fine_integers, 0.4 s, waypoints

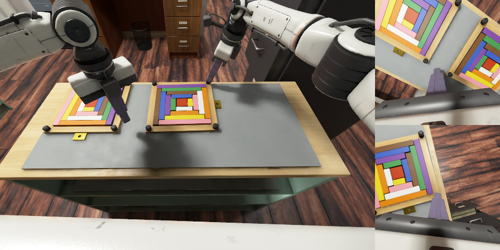R 664 -72 47, 10 24 -97, 94 -34 1, 0. L 431 199 82, 0 0 -100, 65 -76 0, 0. Base. Head 2 55. Camera 140 2 462, 58 2 -82, 3 -100 0
66362,-7233,4694,-24322,-17189,-3326,0,43086,19894,8205,-29446,-10932,26,0,0,0,0,295,9577

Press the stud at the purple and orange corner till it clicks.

66353,-7185,2773,-24318,-17163,-3136,0,43198,19831,8046,-29411,-10973,26,23,2,6,1,381,9559
